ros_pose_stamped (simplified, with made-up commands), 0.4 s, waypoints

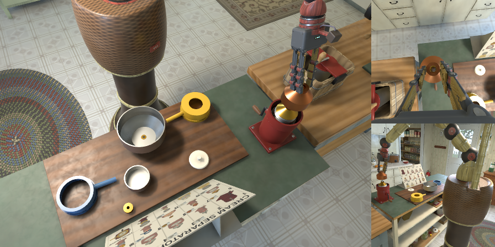R 809 70 317, 38 -18 -91, -42 -91 1, 38. Base. Camera 847 -585 907, -32 42 -85, 76 64 3
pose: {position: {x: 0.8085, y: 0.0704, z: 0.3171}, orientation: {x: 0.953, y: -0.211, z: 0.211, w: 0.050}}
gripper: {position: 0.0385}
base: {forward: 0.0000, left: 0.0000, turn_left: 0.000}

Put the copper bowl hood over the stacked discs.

pose: {position: {x: 0.8066, y: 0.0705, z: 0.2798}, orientation: {x: 0.953, y: -0.211, z: 0.211, w: 0.051}}
gripper: {position: 0.0006}
base: {forward: 0.0001, left: 0.0001, turn_left: 0.000}
